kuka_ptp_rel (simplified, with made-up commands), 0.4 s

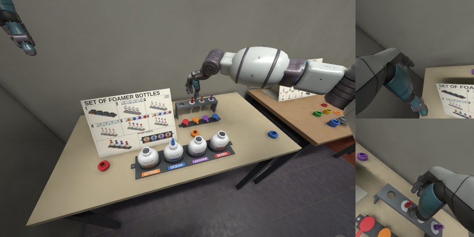R joints 116 56 -92 99 66 -58 42, 825 -277 176, 0 0 -100, 99 15 0, 45, tips 21 26 153, 34 91 154, 9 91 154. L joints -4 131 52 107 91 -83 79, 700 300 502, -2 0 -100, -85 -52 1, 119, tips 21 14 152, 30 -130 154, 6 -130 154. Torso joints 442. Base. Head -14 44. Camera 214 -20 581, 70 -18 -69, -25 -97 0

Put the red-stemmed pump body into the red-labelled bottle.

R: PTP_REL {A1 -2.70, A2 -0.21, A3 -0.20, A4 -0.34, A5 -2.46, A6 1.99, A7 1.06}
R: GRIP(29.4)
R: SET_thumb({thumb_x 0.2, thumb_y 5.3, thumb_z 0.0})
R: SET_index({index_x 0.0, index_y -7.2, index_z 0.0})
R: SET_middle({middle_x 0.0, middle_y -7.5, middle_z 0.0})
L: PTP_REL {A1 0.04, A2 -0.05, A3 0.00, A4 0.04, A5 0.00, A6 -0.01, A7 0.00}
